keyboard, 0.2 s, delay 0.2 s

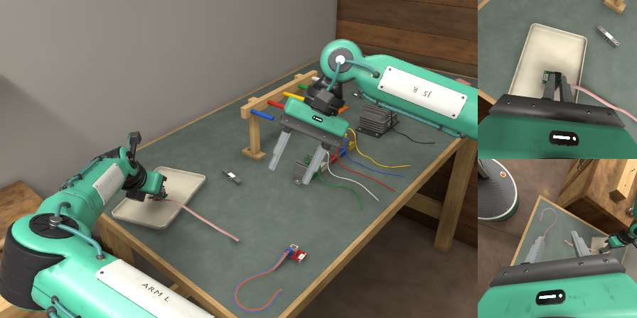R 65 444 645, -44 86 -27, -90 -41 17, 56. L -249 642 873, 20 77 61, 94 1 -33, 11. Camera 698, -4 54 84, 100 7 0

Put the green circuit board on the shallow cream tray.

L> a1 f4 w1 x11
